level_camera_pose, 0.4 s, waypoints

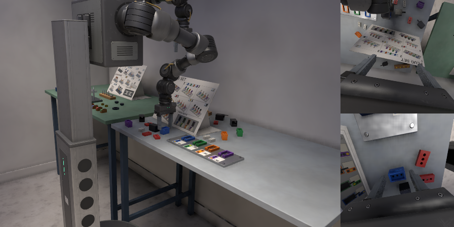R -18 461 1456, 0 100 0, -74 0 -68, 64. L 69 79 1652, 0 100 0, -59 0 81, 110. Base. Camera 503, 1 26 97, 100 -2 0
R495615614500600500426500432064 L517520663500600500441500581110 B500500500

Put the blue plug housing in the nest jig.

R495616614500600500427500432033
